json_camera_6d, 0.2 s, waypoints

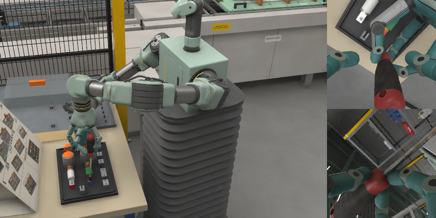R -271 167 1530, 31 57 -76, 89 11 44, 21, tips 0 -23 146, 14 8 143, -13 8 143. L -286 120 1496, -2 83 55, 11 -55 83, 68, tips 0 41 146, 34 -20 146, -39 -21 146. Base. Camera 2027, 3 -83 -56
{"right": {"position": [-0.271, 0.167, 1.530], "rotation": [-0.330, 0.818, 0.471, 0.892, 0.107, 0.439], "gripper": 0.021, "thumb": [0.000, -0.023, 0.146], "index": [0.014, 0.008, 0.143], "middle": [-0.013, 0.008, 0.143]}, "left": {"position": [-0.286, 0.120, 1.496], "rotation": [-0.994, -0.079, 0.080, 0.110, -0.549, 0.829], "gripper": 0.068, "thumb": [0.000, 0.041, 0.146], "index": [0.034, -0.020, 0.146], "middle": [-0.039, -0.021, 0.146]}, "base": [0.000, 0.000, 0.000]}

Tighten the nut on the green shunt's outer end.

{"right": {"position": [-0.275, 0.165, 1.530], "rotation": [-0.304, 0.829, 0.470, 0.901, 0.089, 0.425], "gripper": 0.006, "thumb": [0.000, -0.002, 0.135], "index": [-0.006, -0.005, 0.130], "middle": [0.002, -0.008, 0.132]}, "left": {"position": [-0.285, 0.120, 1.496], "rotation": [-0.992, -0.090, 0.083, 0.119, -0.548, 0.828], "gripper": 0.067, "thumb": [0.000, 0.041, 0.147], "index": [0.036, -0.020, 0.146], "middle": [-0.037, -0.021, 0.147]}, "base": [0.000, 0.000, 0.000]}
